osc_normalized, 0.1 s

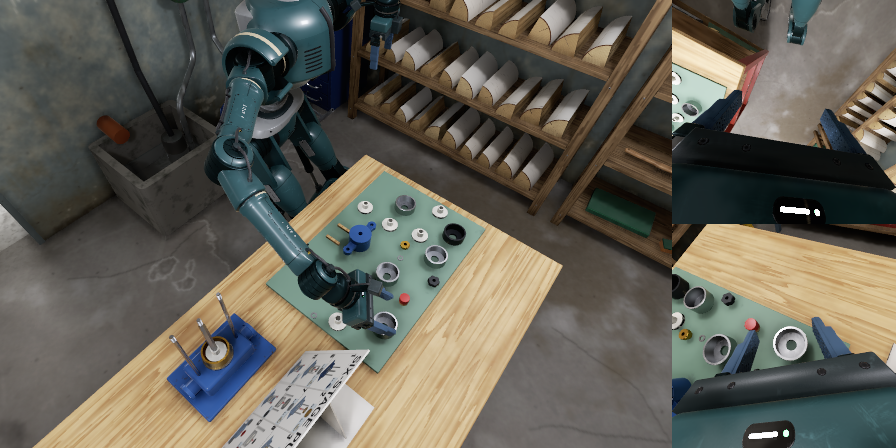R 558 -577 87, 68 29 -67, 39 -92 0, 74. L 271 98 273, 0 0 -100, 0 100 0, 110. Base. Camera 599 -1000 937, -23 56 -79, 91 41 2

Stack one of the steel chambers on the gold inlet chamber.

[-0.004, -0.003, -0.050, 0.000, 0.000, 0.000, -0.35, 0.000, 0.000, 0.000, 0.000, 0.000, 0.000, -1.00, 0.000, 0.000, 0.000]
